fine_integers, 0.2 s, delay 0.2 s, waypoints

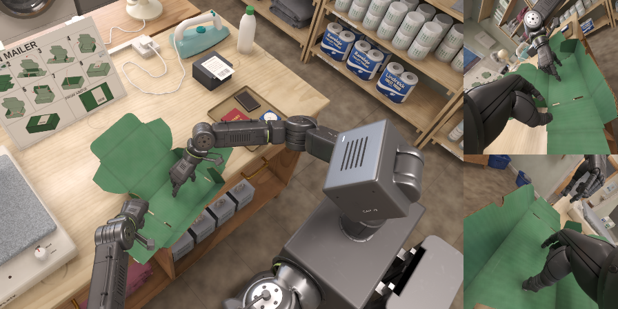R 519 10 873, 1 0 -100, 2 100 0, 48, tips 13 -2 104, 13 81 105, 5 36 62, -8 34 56, -18 33 50. L 495 188 956, 10 -14 -99, -52 84 -17, 16, tips 13 -19 105, 12 -60 105, 5 -37 62, -8 -34 56, -18 -33 50. Base. Camera 80 405 1945, 32 -46 -83, -74 -66 9
51942,1013,87342,260,31349,-12,4843,1320,-223,10448,1258,8111,10480,522,3649,6199,-845,3384,5569,-1791,3293,5035,49535,18779,95608,-8392,29584,-2461,1625,1298,-1924,10489,1250,-5961,10531,525,-3656,6238,-841,-3354,5570,-1796,-3288,5017,0,0,0

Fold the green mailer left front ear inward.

51839,961,86484,348,31391,11,3372,1623,576,10634,1258,8011,10580,498,3589,6172,-847,3386,5576,-1723,3230,4990,39048,20167,94490,-8077,29879,-2203,1712,1312,-1932,10490,1235,-5924,10524,439,-3660,6257,-850,-3333,5515,-1806,-3300,4943,-1,-14,0
